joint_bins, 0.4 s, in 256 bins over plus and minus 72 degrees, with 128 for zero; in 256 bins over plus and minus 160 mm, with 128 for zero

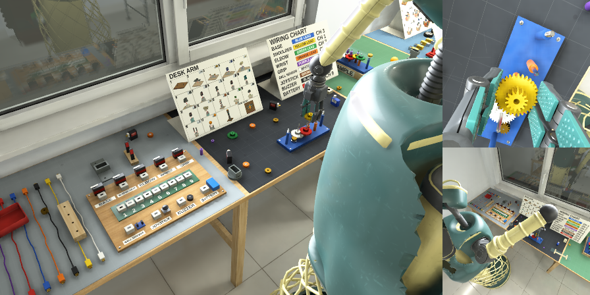R joints 125 16 15 110 -56 -27 -64, 681 -204 108, 0 0 -100, -93 -38 0, 44. Torso joints 704. Base. Camera -362 565 1017, 71 -25 -66, -33 -94 0

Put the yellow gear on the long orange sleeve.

127 127 128 127 128 129 128 96 128 128 128 128
